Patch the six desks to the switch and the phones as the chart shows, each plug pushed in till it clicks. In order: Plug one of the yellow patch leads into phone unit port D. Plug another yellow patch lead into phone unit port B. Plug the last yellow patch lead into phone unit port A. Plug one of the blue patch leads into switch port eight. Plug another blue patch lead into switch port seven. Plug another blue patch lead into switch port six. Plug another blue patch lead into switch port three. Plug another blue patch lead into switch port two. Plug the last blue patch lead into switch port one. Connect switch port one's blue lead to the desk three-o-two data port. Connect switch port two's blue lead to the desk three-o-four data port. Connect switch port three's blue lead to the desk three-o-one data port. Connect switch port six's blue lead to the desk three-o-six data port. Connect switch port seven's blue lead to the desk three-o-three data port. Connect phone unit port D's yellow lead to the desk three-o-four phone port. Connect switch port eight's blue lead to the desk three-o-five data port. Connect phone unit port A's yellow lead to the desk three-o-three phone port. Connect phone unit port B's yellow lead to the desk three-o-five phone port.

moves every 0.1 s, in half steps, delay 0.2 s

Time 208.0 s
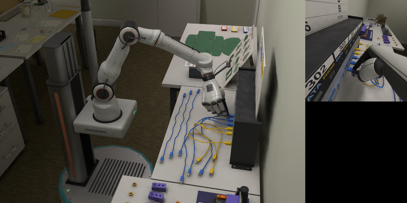C533 R588762614547588488475500403000t520556677i523578679m509564589r486561580l469559572e468666658

Rt501493500i499506500m500496512r500497512l501498507
Rt501492500i499507500m500498512r500497510
Rt501492501i499507500l501498504
Rt500497501m500500503r500500503l501498504
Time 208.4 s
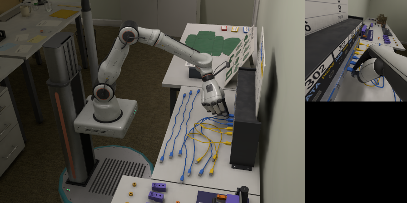C533 R588763614547587488476500403000t521554676i523580678m509562596r486559585l469557579e467666658

Ri500501500m499501502r500500502
Rt500501500l500500502
Rl500501502
Rl500501501
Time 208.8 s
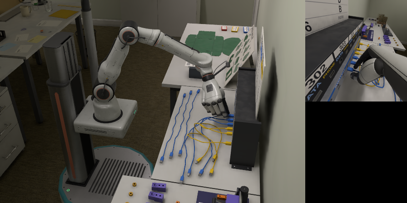C533 R588762614547587488476500403005t521547677i522586678m509562605r486557593l470555583e467666658

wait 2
R489482502
R475464506t500497500i500502500
R453446515500498500500t500492500i499508500
R435444525501494503500t500487500i499513500
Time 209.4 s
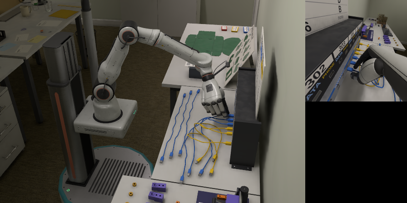C533 R587761614547587488476500403005t522548677i522586678m508562605r486557593l470556584e466666658

R430458543498482506500t500488500i499512500
R434478563495470511500
R443494571492466512500
R448498571492464512500
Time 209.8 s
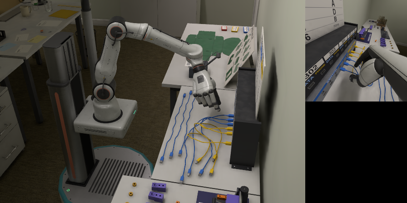C533 R575751621547588491483499402022t521536677i522597678m508562605r486557593l470556584e450660659

R455500571494464513500
R461500572497464512500
R468500577497462512500
R475500577494462513500
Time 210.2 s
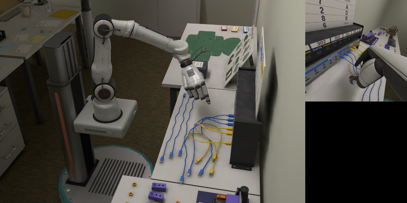C533 R563750636541591496509492401027t521533677i522599678m508562605r486557593l470556584e435657660

R481502578494464513500
R486504581497464512500
R489502581497462512500
R492502580495462511500
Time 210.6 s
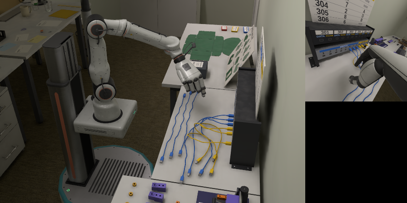C533 R557750654533595502536489407027t521533677i522599678m508562605r486557593l470556584e427657659

R492502580495462511500
R491504582495462511500
R491504582497462512500
R494506581497464512500
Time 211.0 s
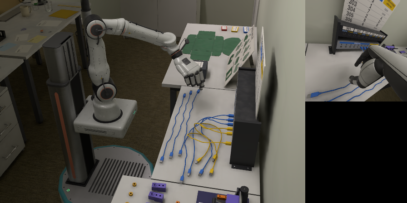C533 R555751671523597505560490421027t521533677i522599678m508562605r486557593l470556584e425657658

R501518581497462512500
R508534576495464511500
R521560563496466510500
R531576553497470508500
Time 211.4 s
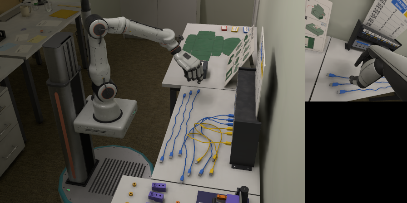C533 R553753689513599505580493441027t521533677i522599678m508562605r486557593l470556584e428657659

R530570535498480506500
R522552521501488503500
R512528508502494501500
hold
